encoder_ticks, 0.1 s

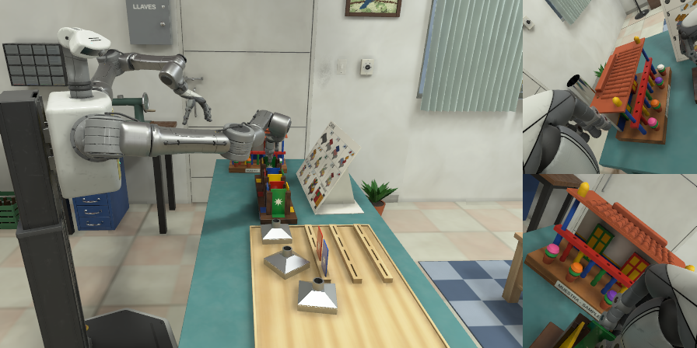R joints 80 15 -63 55 93 -51 -23, 774 130 111, 2 12 -99, 34 93 12, 0, tips 17 42 134, 26 59 136, 7 58 136, -11 47 60. L joints 92 96 -77 125 -103 74 -112, 512 333 265, 0 0 -100, -97 -26 0, 104, tips 9 10 133, 25 -112 135, 6 -113 135, -11 -113 131. Torso joints 691. Base. Camera 37 -1272 649, 42 84 -36, 90 -44 1
2960,2224,1331,2678,3103,1467,1791,0,17,42,134,26,59,136,7,58,136,-11,47,60,3094,3137,1177,3468,871,2890,778,104,9,10,133,25,-112,135,6,-113,135,-11,-113,131,691,0,0,2048

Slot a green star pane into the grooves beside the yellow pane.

2960,2222,1332,2672,3104,1467,1788,2,17,40,134,26,59,136,7,58,135,-11,46,60,3093,3137,1177,3468,871,2890,778,104,9,10,133,25,-112,135,6,-113,135,-11,-113,131,691,0,0,2048
